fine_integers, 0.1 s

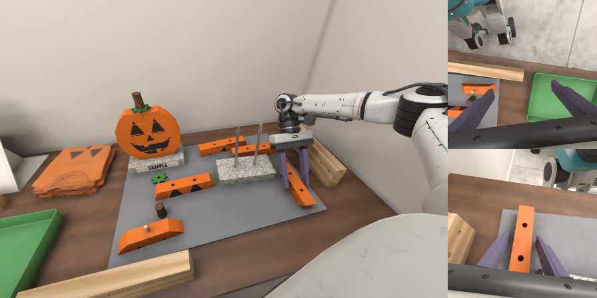R 335 -425 42, -58 18 -79, 30 95 0, 60. L 360 255 259, 0 0 -100, 0 100 0, 128. Base. Head -30 41. Camera 143 -42 494, 66 -38 -65, -50 -87 0
33495,-42498,4189,-3779,-24646,-1246,6027,35965,25487,25920,-22,31409,6,12800,0,0,0,-5211,7099

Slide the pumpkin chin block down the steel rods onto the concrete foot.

33541,-42391,3214,-3783,-24686,-1229,2027,35959,25494,25921,-23,31409,3,12800,-5,1,0,-5208,7099
